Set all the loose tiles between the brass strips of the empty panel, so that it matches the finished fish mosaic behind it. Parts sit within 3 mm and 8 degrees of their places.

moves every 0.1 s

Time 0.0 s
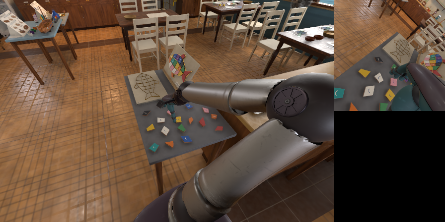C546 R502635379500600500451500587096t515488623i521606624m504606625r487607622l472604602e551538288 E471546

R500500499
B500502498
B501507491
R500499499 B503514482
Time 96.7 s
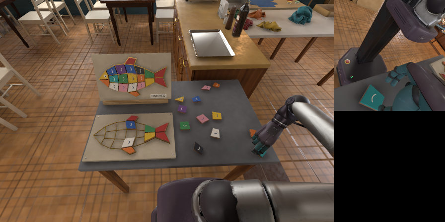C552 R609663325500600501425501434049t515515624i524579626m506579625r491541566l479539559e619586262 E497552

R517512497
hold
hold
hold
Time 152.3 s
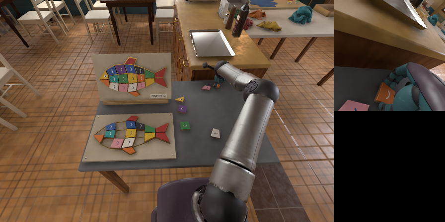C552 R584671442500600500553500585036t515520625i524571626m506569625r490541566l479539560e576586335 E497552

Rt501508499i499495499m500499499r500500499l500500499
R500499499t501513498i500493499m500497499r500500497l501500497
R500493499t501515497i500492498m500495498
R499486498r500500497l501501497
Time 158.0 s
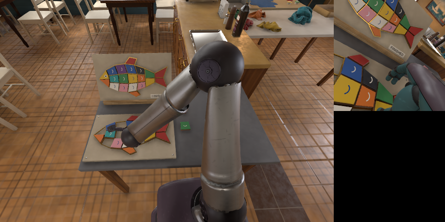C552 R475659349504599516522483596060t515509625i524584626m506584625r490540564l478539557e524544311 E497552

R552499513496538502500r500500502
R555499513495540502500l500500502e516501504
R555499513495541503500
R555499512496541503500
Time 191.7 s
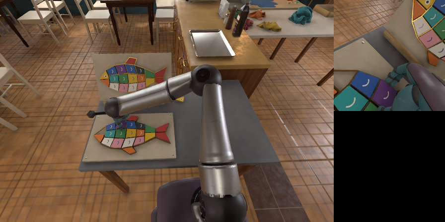C552 R438666360499599485475514596049t515513625i524578626m506576625r490542556l478541552e530577340 E497552

R502486499t500503500i499500500m500501500r500499506l501498505
R511480496i500498500r500499506l501499504
R523479491501500500500r500500503e523485493
R542484486r500500502l500500502
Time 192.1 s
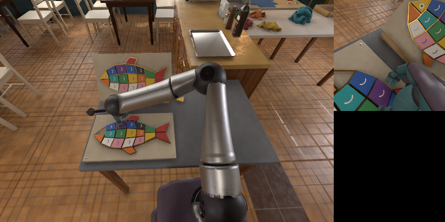C552 R441661359499599485475514596050t515514625i524579626m506578625r490541562l478540556e534573339 E497552

R557492483502500500500t500501500r500500502
R570497483502499500500
R577499485503499500500r500500502l501500502e564477473
R582499492r500500502e568480467
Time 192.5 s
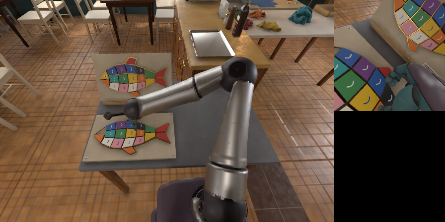C552 R462659354499599488474511596049t515515625i524579626m506578625r490541564l478540558e552565332 E497552

R583500499503499500500e569484462
R582500510503499499500e566488459
R578500521503499499500l500499500e561494458
R573499534503499499500e553501463
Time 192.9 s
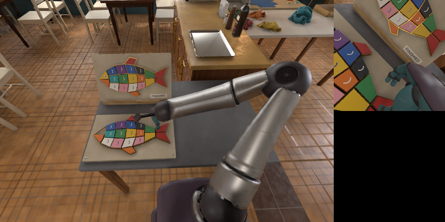C552 R490659357499600492473507596049t515515625i524579626m506578625r490541566l479539559e575560319 E497552

R567499545503499500500
R558499556504499500500
R551500563503499500500e525517493
R541499569504499500500e517523506
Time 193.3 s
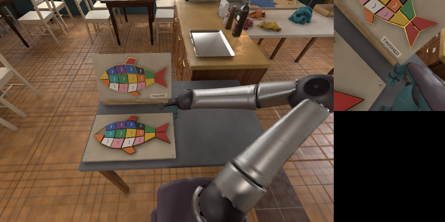C552 R508659372499600495472504596049t515515625i524579626m506578625r490541566l479539559e587564311 E497552

R535501572e511528515
R527506571503499500500e505532523
R521513566503499499500e500535527
R513517551
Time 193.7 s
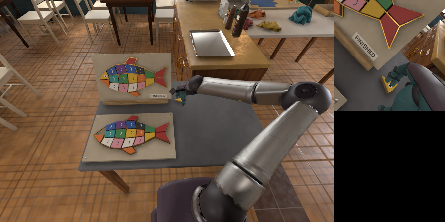C552 R521661399499600498471502596049t515515625i524579626m506578625r490541566l479539559e590574317 E497552

R508518536
R503512519
hold
hold
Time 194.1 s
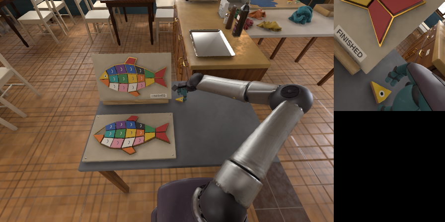C552 R523666409500600499470501595049t515515625i524579626m506578625r490541566l479539559e589580323 E497552

hold
hold
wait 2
R499499499
hold
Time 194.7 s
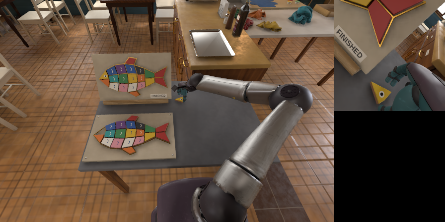C552 R523666409500600500470500596049t515515625i524579626m506578625r490541566l479539559e589580323 E497552

hold
R499508498501500500500
R499515498t500505500i500494500m500495500
R499517497
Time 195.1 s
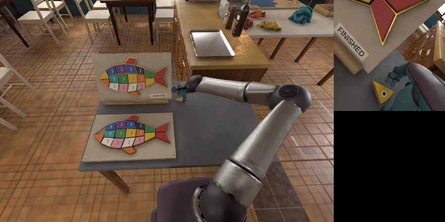C552 R523669409500600500470500596043t515517625i524576626m506575625r490541566l479539559e589581323 E497552

R499511498t500505500i500494500m500495500
Rt500504500i500493500m500495500
R500501499t500504500i500493500m500495500
Rt500500499i500493500m500500499
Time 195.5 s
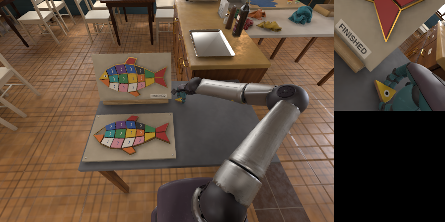C552 R522671408500600501470499595035t515520625i524569626m506571626r490540566l479539559e589582324 E497552

Rt500504499i499498499m500499499
Rt501510498i499497498m500497499r500500498l500501498
R500499499t501514498i499495498m500493499r500500497l501500497
R500493499t500509499m500494499l501501497
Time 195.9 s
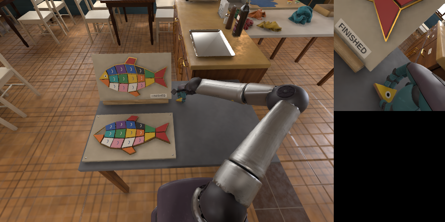C552 R522671408500600500470500596028t516525624i523566625m507570625r490540563l479539557e589582324 E497552

R499486497t500506499r500500497l501501497
R497479489i500497500r500500497
R493475478500499500500r500500497l500500498
R486474462499497500500t500509499i500497500m499495499r500500497l500500498
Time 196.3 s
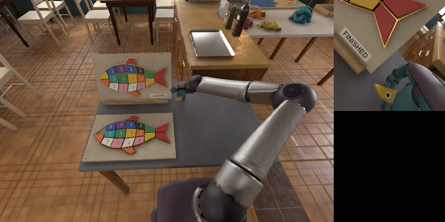C552 R521664404500600501470499595028t515524624i524565625m507569625r490540560l479540554e589578321 E497552

R480476448498495499500
R473483437498494499500t500509498i499496499m500494498r500501497l500501498e499472479
R468491432497494498500t500510498i499495499m500493498e496475483
R462497432497493499500t500511497i499495498
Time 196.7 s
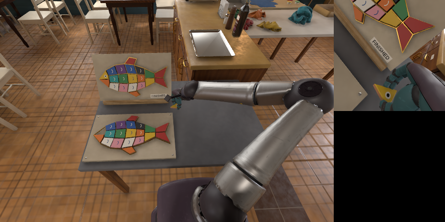C552 R513659386501600499465502593028t515524624i523565625m506569625r491541557l479541552e589568314 E497552

R458499434497493499500t501513497i499494498m500492497r499501499l500501499
R453500437497492498500
R448500440497492498500i500495499r499501499e472488513
R442500446497492498500m499493498r500501499e465493522
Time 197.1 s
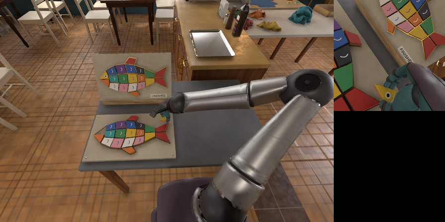C552 R498659365504600496456505590027t515524624i523564625m507569625r490542556l478542551e582562314 E497552

R437500452497492498500e459498529
R433500460497492498500
R429500466497492498500
R426499474497492498500
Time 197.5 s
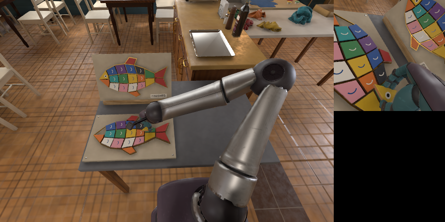C552 R473659349507599493448510585027t515524624i524564625m506569625r490543556l478542551e566561325 E497552

R424499480497492499500t500511498i499496499e435514532
R423499488498492499500t500509498i499497499m500494498e434519529
R422499493498492499500e434524526
R422499500498493498500e433526520
